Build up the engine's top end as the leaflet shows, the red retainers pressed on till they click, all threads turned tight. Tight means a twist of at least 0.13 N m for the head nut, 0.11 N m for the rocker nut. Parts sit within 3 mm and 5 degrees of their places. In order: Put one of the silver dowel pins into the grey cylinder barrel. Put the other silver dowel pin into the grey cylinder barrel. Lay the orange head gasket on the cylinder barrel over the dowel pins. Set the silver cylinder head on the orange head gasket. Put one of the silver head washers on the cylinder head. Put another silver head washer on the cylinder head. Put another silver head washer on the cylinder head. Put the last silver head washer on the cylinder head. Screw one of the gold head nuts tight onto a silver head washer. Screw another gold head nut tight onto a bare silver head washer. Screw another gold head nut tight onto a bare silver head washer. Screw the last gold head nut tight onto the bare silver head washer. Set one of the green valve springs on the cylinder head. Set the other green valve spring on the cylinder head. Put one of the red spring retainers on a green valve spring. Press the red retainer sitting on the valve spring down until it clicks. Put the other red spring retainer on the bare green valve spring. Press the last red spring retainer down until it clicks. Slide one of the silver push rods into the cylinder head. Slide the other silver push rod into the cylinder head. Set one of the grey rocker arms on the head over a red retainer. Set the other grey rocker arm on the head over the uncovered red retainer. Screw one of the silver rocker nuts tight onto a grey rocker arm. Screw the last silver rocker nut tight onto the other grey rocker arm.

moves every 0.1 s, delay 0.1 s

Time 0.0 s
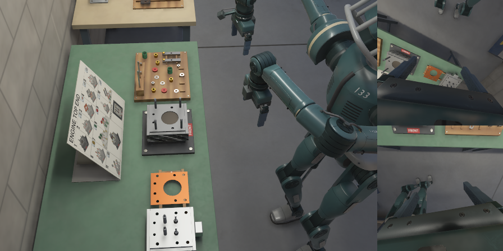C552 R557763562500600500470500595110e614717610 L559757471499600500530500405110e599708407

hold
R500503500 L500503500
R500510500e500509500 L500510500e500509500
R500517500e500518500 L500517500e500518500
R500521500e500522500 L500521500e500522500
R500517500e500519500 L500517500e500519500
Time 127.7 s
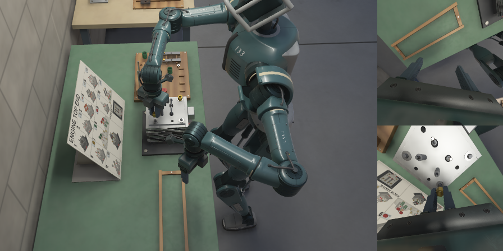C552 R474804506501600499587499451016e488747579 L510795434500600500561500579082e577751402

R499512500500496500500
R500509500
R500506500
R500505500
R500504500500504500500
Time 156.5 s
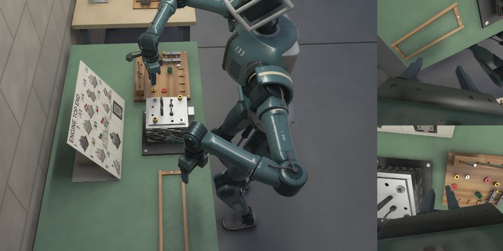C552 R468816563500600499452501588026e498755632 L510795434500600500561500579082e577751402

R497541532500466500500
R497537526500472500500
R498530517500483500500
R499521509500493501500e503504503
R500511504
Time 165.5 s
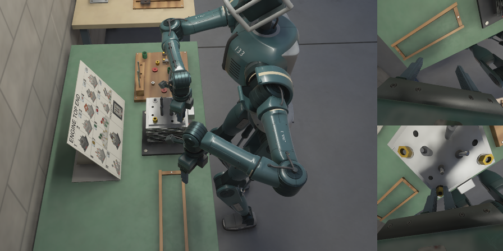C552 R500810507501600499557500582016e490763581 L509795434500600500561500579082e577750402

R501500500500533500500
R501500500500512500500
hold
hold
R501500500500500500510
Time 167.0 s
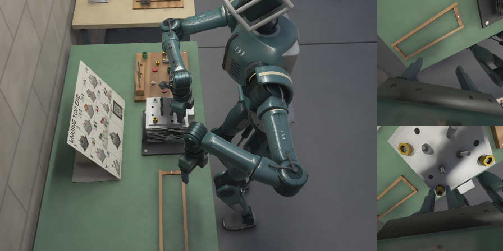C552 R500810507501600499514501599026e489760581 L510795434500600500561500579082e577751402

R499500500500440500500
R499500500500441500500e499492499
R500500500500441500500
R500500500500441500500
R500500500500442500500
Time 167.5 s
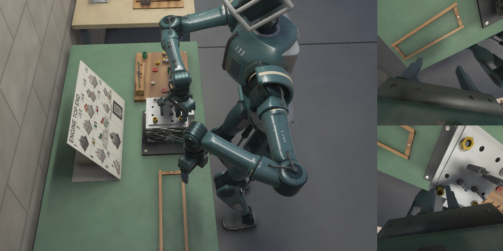C552 R500810507501600499418501558026e489757581 L510795434500600500561500579082e577750402

R500500500500441500500
R500500500500441500500
R500500500500441500500e499492500
R500500500500441500500
R500500500500440500500
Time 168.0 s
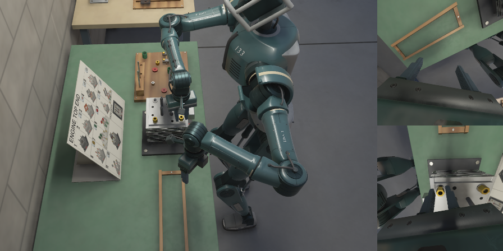C552 R500811507501600500411501455026e488754581 L510795434500600500561500579082e577750402

R500500500500440500500
R500500500500441500500
R500500500500441500500
R500500500500441500500
R500500500500442500500e499493502
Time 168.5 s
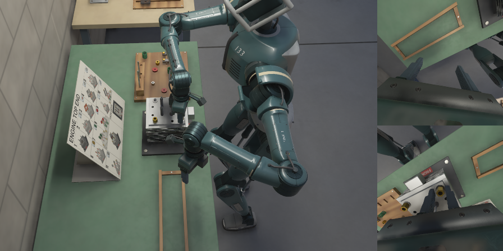C552 R500810507501600500500500400026e488753581 L510795434500600500561500579082e577750402

R500500500499442500500
R500499500499441500500
R500500500500445500492
R500500500500465500500
R500500500500487500492
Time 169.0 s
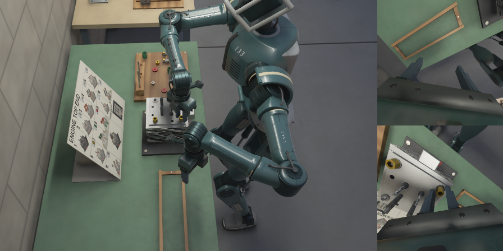C552 R500810507501600499585499448018e488752581 L510795434500600500561500579082e577751402

R500500500500498500492
hold
hold
R500500500500504500493
R500500500500525500500
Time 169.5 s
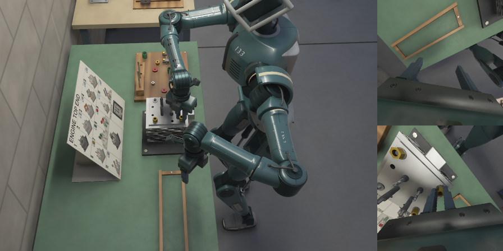C552 R500810507501600499587499450016e488752581 L510795434500600500561500579082e577751402

R500500500500546500500
R500500500500556500500e500500500
R500500500500558500500
R500500500500559500500
R500500500500559500500
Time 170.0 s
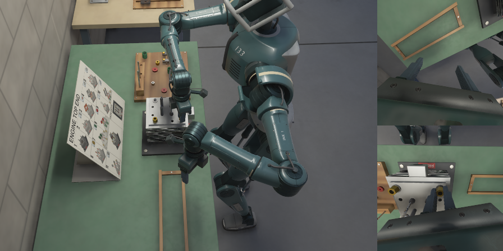C552 R500810507501600499507499400016e488753581 L510795434500600500561500579082e577750402

R500500500500559500500e500501500
R500500501500559500500
R500500501500559500500
R500500501500558500500
R500500501500558500500e500502501
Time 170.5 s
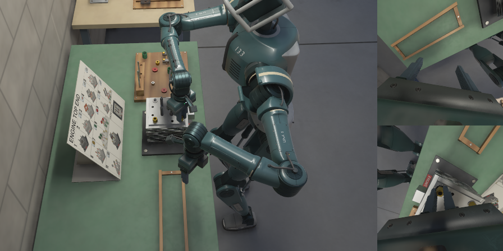C552 R500811507501600499415500447016e488755581 L510795434500600500561500579082e577751402

R500500501500559500500
R500500501500559500500
R501500501500560500500
R501500501500560500500
R501500501500558500500e501504500
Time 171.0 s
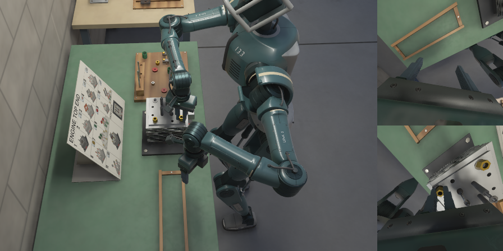C552 R500811507501600499415501552016e489758581 L509795434500600500561500579082e577751402

R501500501500558500500
R501500501500559500500
R501500501500558500500e500504501
R502500501500559500500
R502500500500560500500
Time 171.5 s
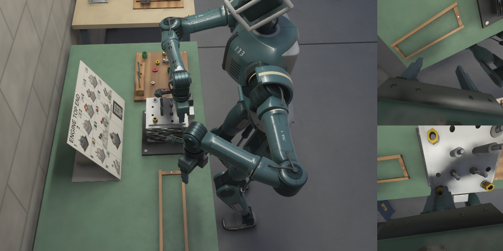C552 R500811507501600500506500600016e489760581 L510795434500600500561500579082e577751402

R502500500500558500500
R502500500500559500500e502507499
R502500500500555500510
R501500500500534500500
R501500500500512500500
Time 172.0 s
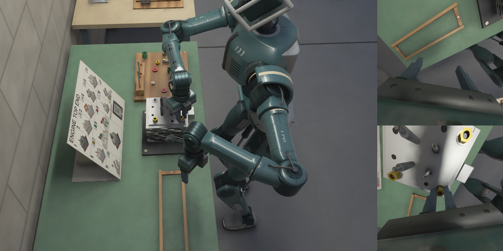C552 R500811507501600500584499554026e490764581 L510795434500600500561500579082e577750402

hold
hold
hold
R500500500500476500500
R500500500500451500500
R500500500500441500500e497488502
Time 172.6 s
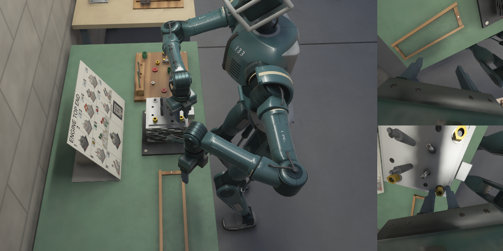C552 R500811507501600499571500570026e490763581 L510795434500600500561500579082e577750402

R500500500500441500500
R500500500500441500500
R500500500500441500500
R499500500500441500500
R499500500500442500500
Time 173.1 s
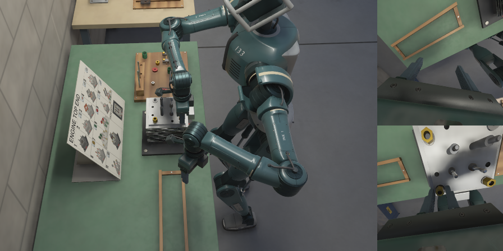C552 R500811507501600499471501596026e489759581 L510795434500600500561500579082e577751402

R500500500500441500500
R500500500500441500500
R500500500500440500500e499492500
R500500500500441500500
R500499500500440500500
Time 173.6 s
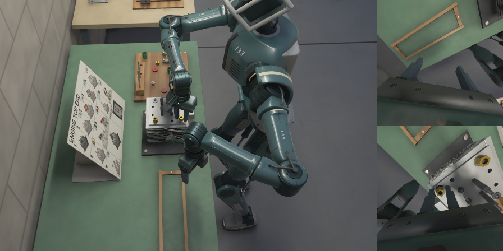C552 R500811507501600499402501518026e489756581 L509795434500600500561500579082e577750402

R500500500500441500500
R499500500500441500500
R500500500500442500500
R500500500500442500500
R500500500500441501500e499492500
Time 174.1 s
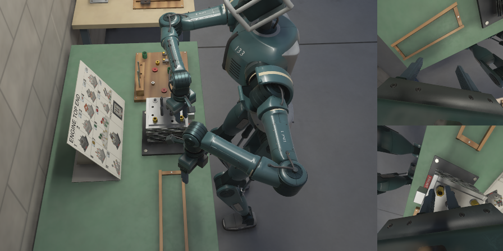C552 R500811507502600499439500421026e488754581 L510795434500600500561500579082e577750402

R500500500500442501500
R500500500500441500500
R500499500500440500500
R500500500500441500500
R500500500500442500500
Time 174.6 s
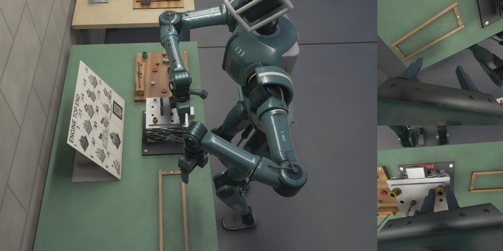C552 R500811507501600499542499409026e488752581 L510795434500600500561500579082e577751402

R500500500500445500492
R500500500500464500500
hold
R500500500500498500492
hold
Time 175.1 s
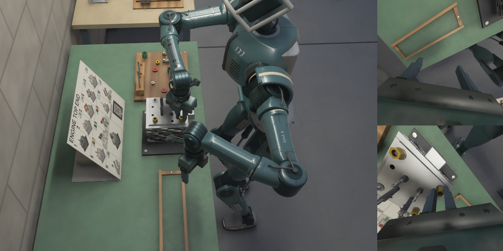C552 R500811507501600499588499452017e488752581 L510795434500600500561500579082e577751402

hold
R500500500500504500500e500495499
R500500500500525500493
R500500500500546500500
R500500500500556500500
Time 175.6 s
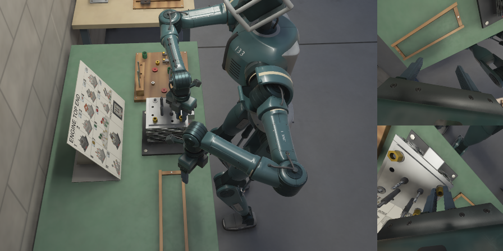C552 R500811507501600499574499432016e488752581 L510795434500600500561500579082e577750402

R500500500500559500500
R500500500500560500500e500502501
R500500500500559500500
R500500500500558500500
R500500500500559500500e500502501
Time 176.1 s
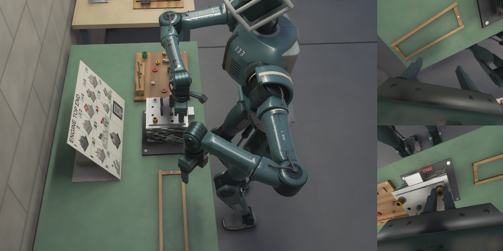C552 R500811507501600499474500403016e488754581 L510795434500600500561500579082e577750402

R500500501500559500500
R500500501500559500500
R500500501500559500500
R500500501500558500500e500502501
R501500501500559500500
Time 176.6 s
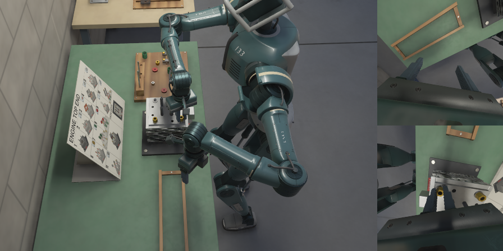C552 R500811507501600499403501477016e489756581 L510795434500600500561500579082e577751402

R501500501500560500500
R501500501500559500500
R501500501500558500500
R501500501500559500500e501505499
R501500501500559500500
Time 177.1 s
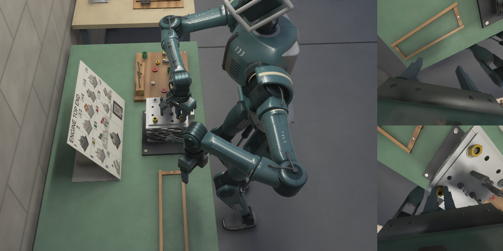C552 R500811507501600500435501576016e489759581 L509795434500600500561500579082e577751402

R501500501500559500500e501505499
R501500501500559500500
R501500500500559500500
R501500500500559500500e501505500
R501500500500558500500
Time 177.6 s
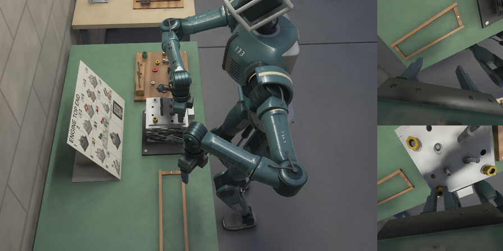C552 R500811507501600499538500592016e490762581 L510795434500600500561500579082e577751402

R501500500500554500510
R501500500500535500500
R501500500500513500500
hold
hold
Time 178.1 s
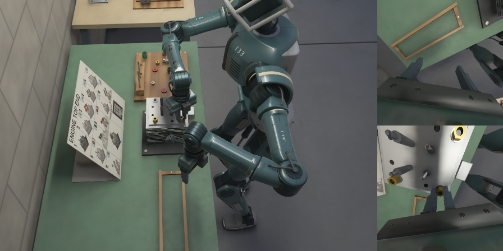C552 R500811507501600499586499552016e490764581 L509795434500600500561500579082e577751402

hold
hold
hold
hold
hold
R500500500500476500500
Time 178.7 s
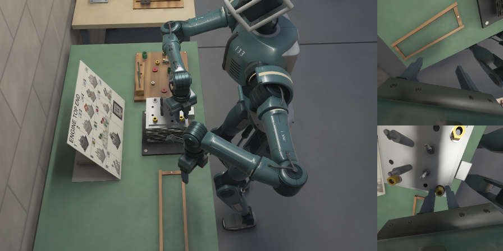C552 R500811507501600499585499552026e490764581 L510795434500600500561500579082e577751402

R500500500500452500500
R500500500500441500500e498490500
R500500500500441500500
R500500500500441500500
R500500501500442500500
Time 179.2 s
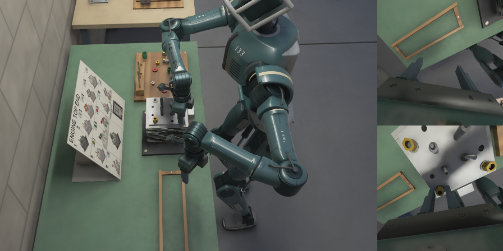C552 R500811507501600499502500600026e489760581 L510795434500600500561500579082e577750402

R500500500500442500500
R499500500500441500500e498491501
R499500500500442500500
R500500500500441500500
R500499500500441500500
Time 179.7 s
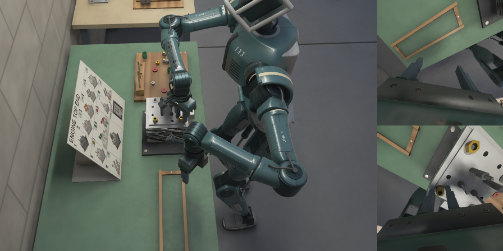C552 R500811507501600499413501549026e489757581 L510795434500600500561500579082e577751402

R500500500501441500500
R500500500501441500500
R500500500500440500500e499492501
R500500500500442500500
R500500500500441500500
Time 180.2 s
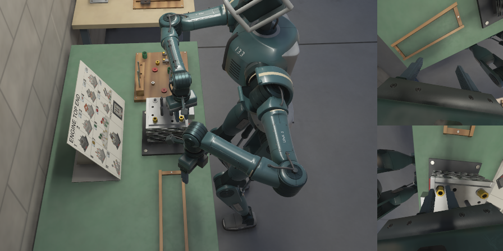C552 R500811507501600500416500445026e488754581 L510795434500600500561500579082e577751402

R500500500500441500500
R499500500500441500500
R500500500500441500500
R500500500500442500500
R500500500500441500500e500495499
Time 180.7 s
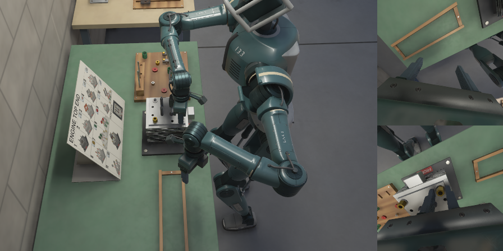C552 R500811507501600500511499401026e488753581 L510795434500600500561500579082e577751402

R500500500500441500500
R500500500500440500500
R500500500500445500492
R500500500500465500500
R500500500500487500492
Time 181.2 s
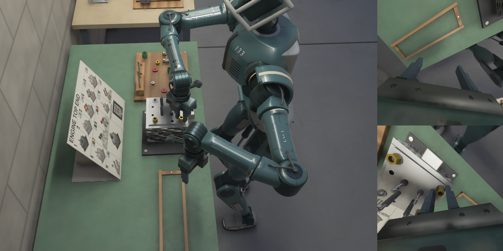C552 R500811507501600500587499451018e488752581 L510795434500600500561500579082e577750402

R500500500500498500492
hold
hold
R500500500500505500500
R500500500500525500493e500499499
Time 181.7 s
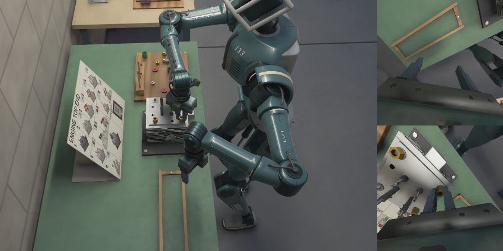C552 R500811507501600500587499450016e488752581 L510795434500600500561500579082e577750402

R500500500500546500500
R500500500500556500500
R500500500500559500500e500502501
R500500500500560500500
R500500500500559500500
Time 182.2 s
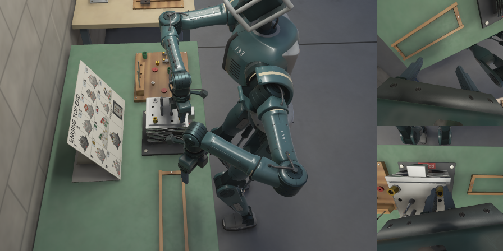C552 R500811507501600500507500400016e488753581 L510795434500600500561500579082e577751402

R500500500500559500500
R500500501500559500500e500500500
R500500501500559500500
R500500501500559500500
R500500501500559500500
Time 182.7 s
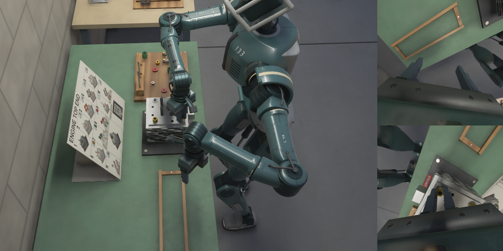C552 R500811507501600499415501447016e488755581 L510795434500600500561500579082e577750402

R500500501500559500500
R500500501500560500500e500502501
R501500501500559500500
R501500501500559500500
R501500501500558500500
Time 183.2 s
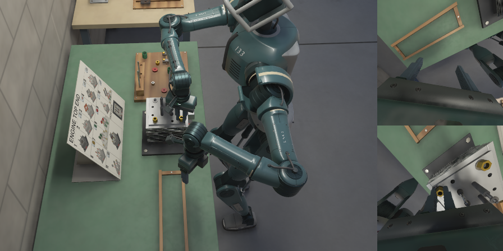C552 R500811507501600499414501552016e489757581 L509795434500600500561500579082e577751402

R501500501500559500500
R501500501500559500500e501505499
R501500501500558500500
R502500501500558500500
R502500501500559500500e501505500
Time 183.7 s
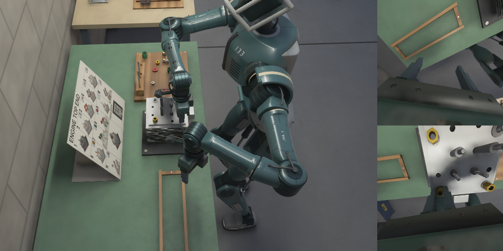C552 R500811507501600499506501600016e489761581 L509795434500600500561500579082e577750402

R502500500500559499500
R502500500500559500500
R502500500500554500510
R502500500500534500500e500502501
R501500500500513500500
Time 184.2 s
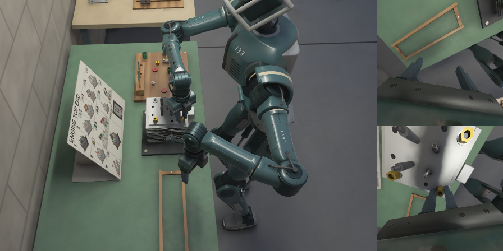C552 R500811507501600500584499554026e490764581 L510795434500600500561500579082e577751402

hold
hold
hold
R500500500500476500500
R500500500500453500500
R499500500500445500500
